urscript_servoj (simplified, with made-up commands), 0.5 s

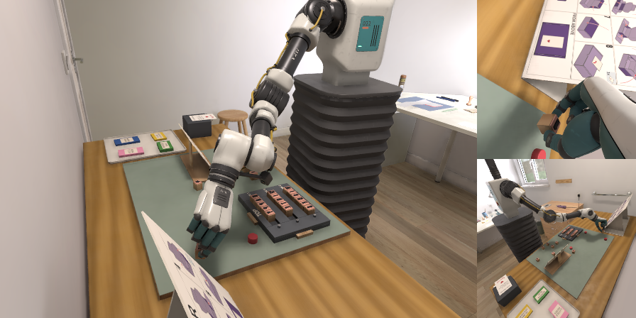R joints 28 37 52 14 -43 -17, 510 -652 76, -5 -47 -88, 99 -11 0, 9, tips 15 30 124, 16 64 125, 6 43 70, -9 40 61, -21 40 56. Torso joints 436. Base. Camera 1021 -719 534, -86 25 -44, 27 96 2
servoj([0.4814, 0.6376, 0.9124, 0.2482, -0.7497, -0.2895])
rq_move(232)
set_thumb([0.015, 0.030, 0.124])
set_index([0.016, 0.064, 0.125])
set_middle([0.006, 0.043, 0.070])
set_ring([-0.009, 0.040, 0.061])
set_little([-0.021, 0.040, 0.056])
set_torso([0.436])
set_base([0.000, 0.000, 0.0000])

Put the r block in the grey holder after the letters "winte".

servoj([0.1937, 0.7912, 1.3367, 0.7272, -0.8057, -0.6677])
rq_move(255)
set_thumb([0.016, 0.043, 0.121])
set_index([0.017, 0.053, 0.121])
set_middle([0.006, 0.043, 0.064])
set_ring([-0.010, 0.041, 0.057])
set_little([-0.021, 0.040, 0.053])
set_base([0.000, 0.000, 0.0002])
